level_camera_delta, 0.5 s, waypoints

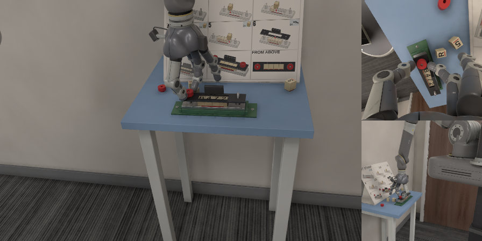R -23 410 732, 0 100 0, 60 0 80, 28, tips 0 -27 175, 30 96 176, 0 24 178, -30 98 175. Base. Camera 477, -6 57 82, 99 11 0

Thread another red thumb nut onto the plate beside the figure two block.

R500495500500499500506t500498501i500527482m500503500r500525484 B500500500
